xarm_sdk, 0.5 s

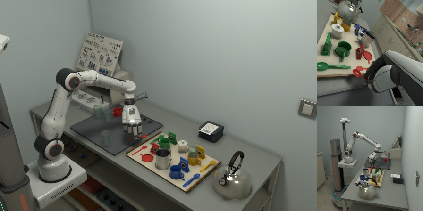R 536 -143 71, -1 2 -100, -58 -81 -2, 4, tips 21 52 177, 33 78 178, 9 79 178, -14 59 84, -31 58 76. Base. Camera -514 -1250 1113, 66 58 -48, 66 -75 -1
arm.set_servo_cartesian([536.3, -143.2, 70.8, -179.1, 1.0, -35.4])
arm.set_gripper_position(28)
arm.move_thumb(20.9, 52.4, 177.4)
arm.move_index(33.4, 77.7, 178.3)
arm.move_middle(8.9, 78.7, 178.2)
arm.move_ring(-14.3, 59.2, 83.6)
arm.move_little(-30.6, 57.8, 75.8)
base.move(0.0, 0.0, 0.0)

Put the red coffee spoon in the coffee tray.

arm.set_servo_cartesian([493.1, -204.0, 66.7, -179.6, 0.3, -5.4])
arm.set_gripper_position(0)
arm.move_thumb(21.9, 59.1, 175.6)
arm.move_index(32.6, 74.3, 177.1)
arm.move_middle(8.4, 74.8, 176.2)
arm.move_ring(-14.6, 59.6, 83.1)
arm.move_little(-30.0, 57.7, 75.8)
base.move(0.0, -0.1, 0.0)
